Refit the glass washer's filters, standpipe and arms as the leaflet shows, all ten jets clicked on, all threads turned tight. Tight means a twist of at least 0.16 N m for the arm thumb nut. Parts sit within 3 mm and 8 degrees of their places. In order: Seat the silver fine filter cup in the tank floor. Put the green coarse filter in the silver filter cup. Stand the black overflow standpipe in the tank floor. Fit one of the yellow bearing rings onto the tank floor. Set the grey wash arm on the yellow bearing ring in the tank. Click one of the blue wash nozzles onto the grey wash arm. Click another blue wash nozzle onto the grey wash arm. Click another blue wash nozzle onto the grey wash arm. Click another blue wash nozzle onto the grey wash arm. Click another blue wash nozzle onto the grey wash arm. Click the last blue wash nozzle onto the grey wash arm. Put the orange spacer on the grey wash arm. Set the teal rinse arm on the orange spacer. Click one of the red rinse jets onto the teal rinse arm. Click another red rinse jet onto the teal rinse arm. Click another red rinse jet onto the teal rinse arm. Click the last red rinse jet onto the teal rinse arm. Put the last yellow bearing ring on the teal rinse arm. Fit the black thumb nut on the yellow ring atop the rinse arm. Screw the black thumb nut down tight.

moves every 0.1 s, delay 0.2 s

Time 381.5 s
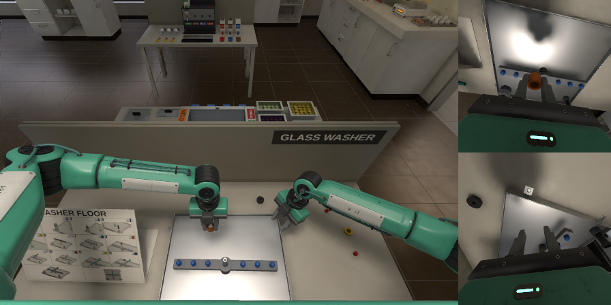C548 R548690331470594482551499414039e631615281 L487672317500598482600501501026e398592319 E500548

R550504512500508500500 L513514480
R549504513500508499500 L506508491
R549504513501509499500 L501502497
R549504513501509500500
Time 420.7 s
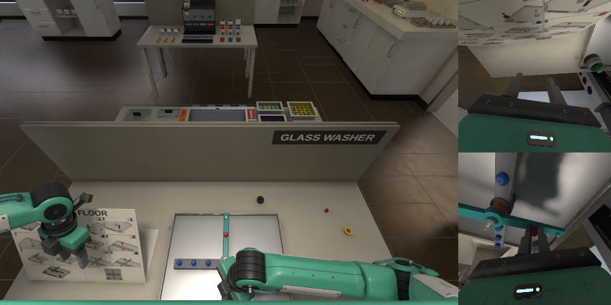C548 R496692279469595496551513415014e606641272 L394660290490594466595500470053e340565252 E500548

R502507498497500498500
R503499498494500498500
R503495499492500499500
R503494499493501499500
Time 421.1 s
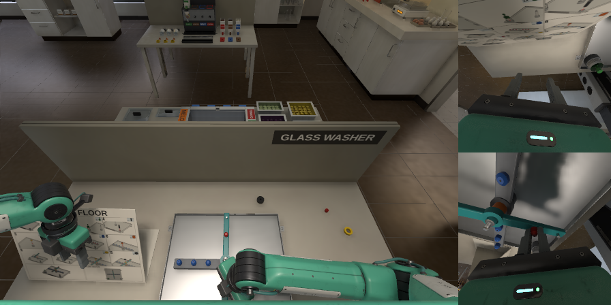C548 R496691279470595494551510415014e606640273 L394660290490594466595499470053e341565252 E500548

R503494499493501499500
R501493500492500500500
R501493500492500500500
R501494500494500500500
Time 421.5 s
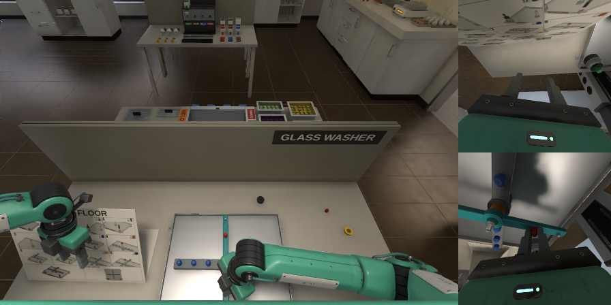C548 R497689278471594482551500414014e605640275 L394660290490594466595499470053e340565252 E500548

R500496500
R500498499
R501499499500500501500
R501499499
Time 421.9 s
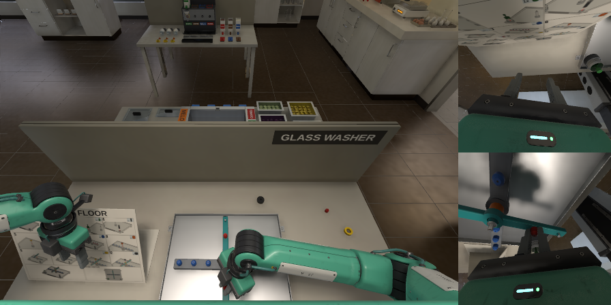C548 R497687279471593475551493414014e605639277 L394660290490594466595499470053e341565251 E500548

hold
R501500499501500500500
R501501499503500500500
R501503499504500500500
